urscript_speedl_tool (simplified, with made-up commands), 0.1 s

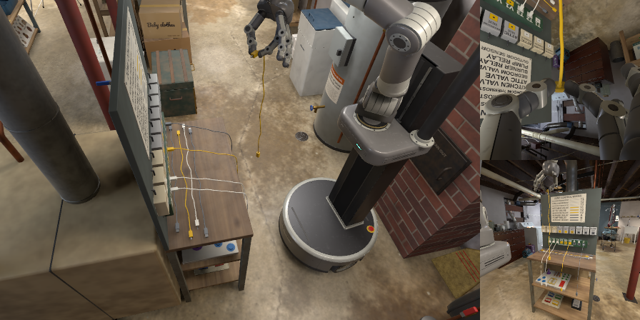R 74 499 858, -38 70 -61, 81 -7 -58, 10, tips 0 -18 175, 30 93 177, 0 15 177, -30 93 177. Base. Camera 1919, 3 77 63, 100 -3 0

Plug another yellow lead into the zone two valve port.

speedl(in_tool([0.142, -0.079, 0.124, 0.22, -0.03, 0.21]), a=5)
rq_move(255)
set_thumb([0.000, 0.000, 0.000])
set_index([0.000, 0.000, 0.000])
set_middle([0.000, 0.000, 0.000])
set_ring([0.000, 0.000, 0.000])
set_base([0.000, 0.000, 0.00])
